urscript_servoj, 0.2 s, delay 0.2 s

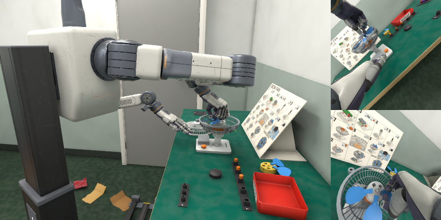R joints 82 41 -97 102 55 -107 140, 549 -266 1016, 6 -1 -100, 21 -98 2, 2, tips 17 34 107, 18 57 108, 7 44 63, -10 42 56, -22 41 51. L joints 33 20 -55 99 49 -60 -15, 475 -44 907, 3 -8 -100, -37 93 -9, 29, tips 56 -104 74, 26 -141 100, 4 -153 102, -18 -145 97, -40 -122 85. Torso joints 812. Base. Camera -334 -716 1356, 72 63 -29, 65 -76 -1
servoj([1.4299, 0.7164, -1.6968, 1.7788, 0.9534, -1.8624, 2.4404]) # right
rq_move(251) # right
set_thumb([0.017, 0.034, 0.107]) # right
set_index([0.018, 0.057, 0.108]) # right
set_middle([0.007, 0.044, 0.063]) # right
set_ring([-0.010, 0.042, 0.056]) # right
set_little([-0.022, 0.041, 0.051]) # right
servoj([0.5699, 0.3571, -0.9516, 1.7261, 0.8471, -1.0530, -0.2564]) # left
rq_move(179) # left
set_thumb([0.056, -0.104, 0.074]) # left
set_index([0.026, -0.141, 0.100]) # left
set_middle([0.004, -0.153, 0.102]) # left
set_ring([-0.018, -0.145, 0.097]) # left
set_little([-0.040, -0.122, 0.085]) # left
set_torso([0.812])
set_base([0.000, 0.000, 0.0000])

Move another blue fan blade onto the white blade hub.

servoj([1.4149, 0.7125, -1.7018, 1.7706, 0.9410, -1.8503, 2.4454]) # right
rq_move(255) # right
set_thumb([0.018, 0.040, 0.103]) # right
set_index([0.020, 0.049, 0.104]) # right
set_ring([-0.010, 0.043, 0.056]) # right
set_little([-0.021, 0.041, 0.051]) # right
rq_move(178) # left
set_thumb([0.056, -0.104, 0.075]) # left
set_index([0.026, -0.144, 0.096]) # left
set_middle([0.004, -0.154, 0.102]) # left
set_little([-0.040, -0.123, 0.085]) # left
set_base([0.000, 0.000, -0.0001])
